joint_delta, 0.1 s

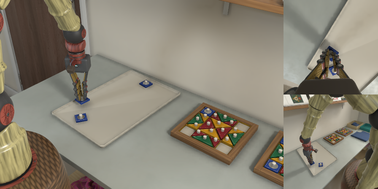R joints -37 13 37 98 0 32 -9, 438 306 60, 1 0 -100, 72 -69 1, 10. Torso joints 166. Base. Camera -62 -757 832, 51 66 -56, 80 -61 1

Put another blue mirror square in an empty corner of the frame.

R549482492510501517446498 B500500500
